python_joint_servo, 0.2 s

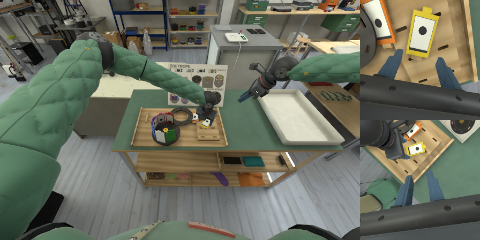R joints 124 65 -137 122 -84 42 -6, 690 -310 293, 27 39 -88, 82 -58 0, 26. L joints 93 8 -122 95 -100 53 59, 721 -159 77, 14 -9 -99, -54 -84 0, 64. Torso joints 887. Base. Head 0 48. Camera 144 -6 743, 66 1 -75, 1 -100 0
right.servo_j([2.168, 1.136, -2.394, 2.127, -1.458, 0.726, -0.105])
right.gripper.move(0.026)
left.servo_j([1.630, 0.140, -2.124, 1.655, -1.737, 0.927, 1.025])
left.gripper.move(0.064)
torso.move(0.887)
base.move(0.000, 0.000, 0.000)
head.move(0.007, 0.837)

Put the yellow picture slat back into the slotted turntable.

right.servo_j([2.165, 1.131, -2.393, 2.127, -1.460, 0.724, -0.099])
left.servo_j([1.629, 0.143, -2.124, 1.656, -1.738, 0.926, 1.023])
head.move(0.006, 0.835)
